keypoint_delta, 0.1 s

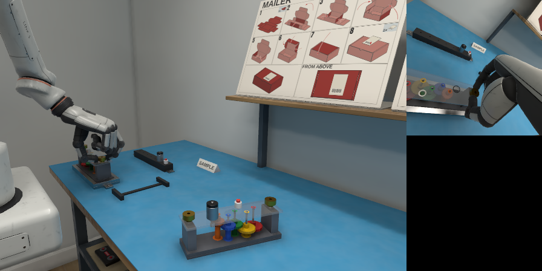R -315 289 876, 6 100 3, 95 -7 31, 7, tips 24 45 154, 25 85 156, 9 63 90, -14 59 80, -31 59 72. Base. Camera 361, 0 23 97, 100 1 0

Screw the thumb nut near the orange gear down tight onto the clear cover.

R500500500507499503493500498t501503498i501497498m500501501r499500500l500500501 B500500500
